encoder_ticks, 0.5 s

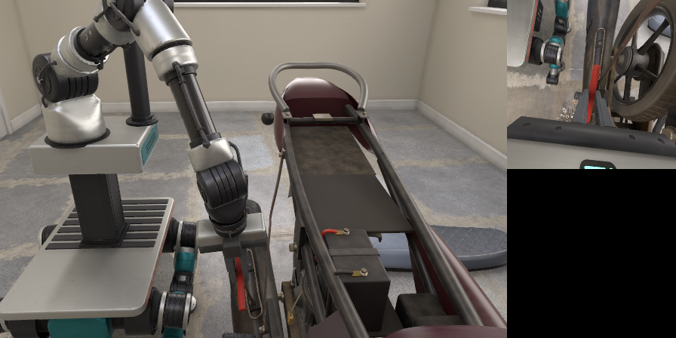R joints -50 56 -5 91 -150 -44 -159, 322 412 576, -27 10 -96, -1 99 11, 14. Torso joints 10. Camera 988 416 1145, -90 3 -43, 4 100 0
1485,2689,1986,3085,338,1552,238,14,10

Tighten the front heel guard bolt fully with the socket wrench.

1331,2684,1823,3123,529,1502,963,0,10
